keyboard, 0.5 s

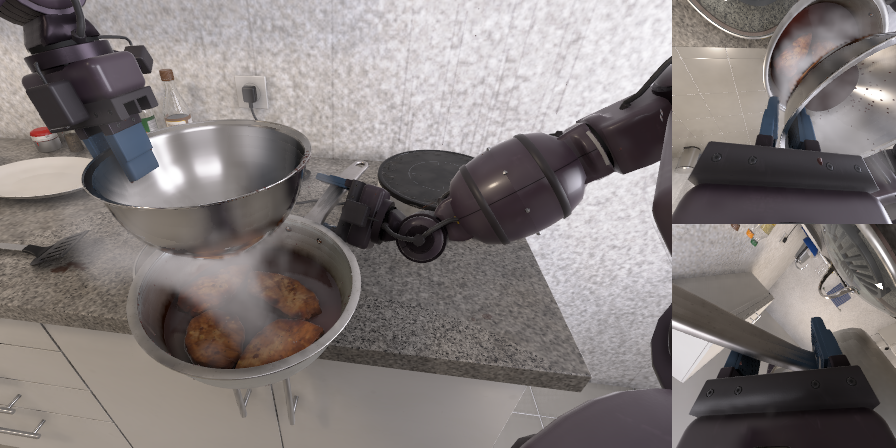R -26 302 490, -89 -7 45, -31 81 -50, 62. L -222 170 349, 21 98 -7, 94 -22 -24, 15. Camera 1342, 0 58 82, 100 0 0

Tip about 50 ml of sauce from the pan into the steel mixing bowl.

R> x9 L> x15
